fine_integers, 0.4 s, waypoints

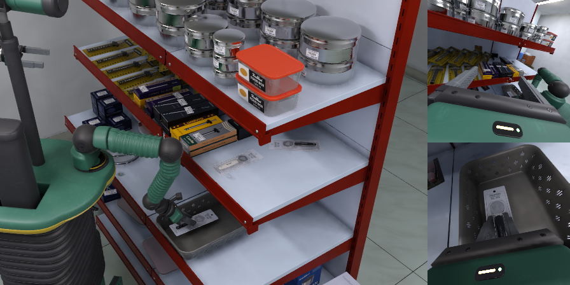R 196 -547 63, 42 -52 -74, -78 -62 0, 28. L 430 94 685, 18 -97 -15, -98 -19 2, 110. Base. Camera -1471 -877 1709, 80 11 -59, 13 -99 0
19593,-54676,6254,24089,-11575,9242,2802,42974,9424,68459,14688,-11979,12494,11000,0,0,0

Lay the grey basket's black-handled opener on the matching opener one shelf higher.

9393,-54261,17734,24055,-10746,10044,2370,42960,9445,68451,14680,-11977,12504,11000,-4,-1,-2
